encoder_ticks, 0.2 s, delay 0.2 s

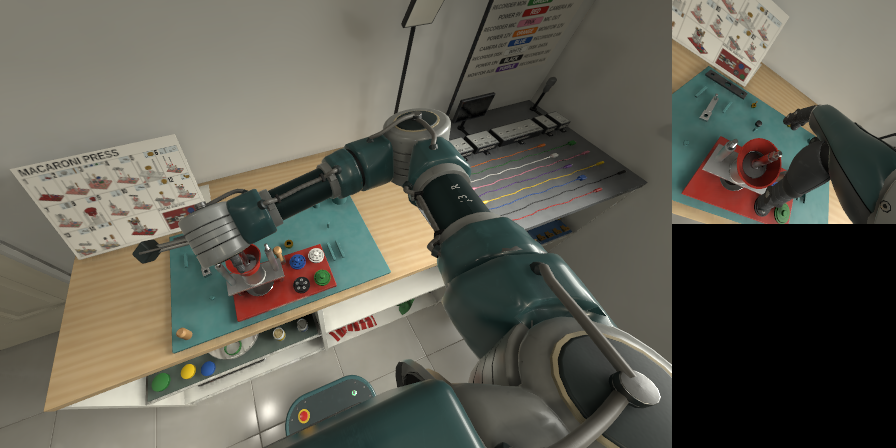R joints 80 19 -97 117 39 -92 102, 464 72 269, 1 2 -100, 100 -4 1, 96, tips 15 -12 123, 24 106 124, 7 106 125, -10 40 66, -21 40 59. Torso joints 852. Base. Camera 121 -28 762, 53 -20 -83, -36 -93 0
2955,2269,948,3380,2496,998,3210,96,15,-12,123,24,106,124,7,106,125,-10,40,66,-21,40,59,852,0,0,2048

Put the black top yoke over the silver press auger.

2955,2260,948,3373,2497,995,3211,96,15,-12,123,24,106,124,6,106,125,-10,40,66,-21,40,59,852,2,20,2048
